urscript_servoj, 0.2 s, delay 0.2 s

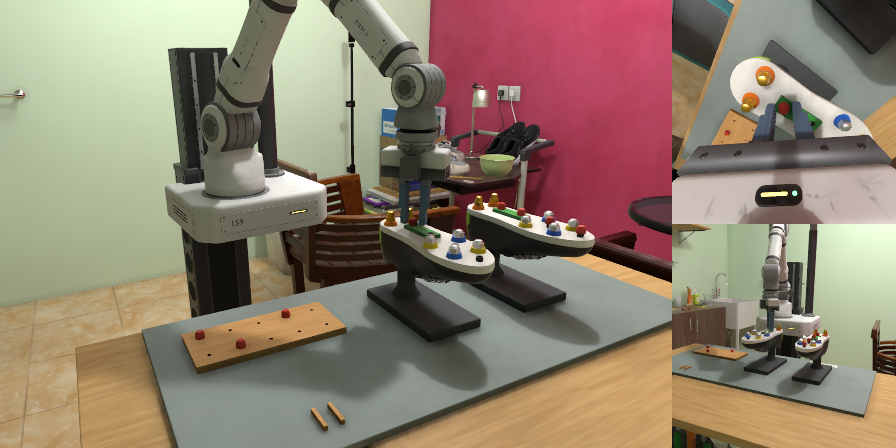R joints -16 30 104 0 47 70, 565 142 185, -1 0 -100, 81 58 -1, 22. Torso joints 541. Base. Camera 1236 -423 445, -82 49 -30, 52 85 -2
servoj([-0.2718, 0.5285, 1.8091, 0.0086, 0.8150, 1.2141])
rq_move(204)
set_torso([0.541])
set_base([0.000, 0.000, 0.0000])

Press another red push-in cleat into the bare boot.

servoj([-0.2709, 0.5123, 1.8049, 0.0091, 0.8357, 1.2133])
set_base([0.000, 0.000, -0.0001])
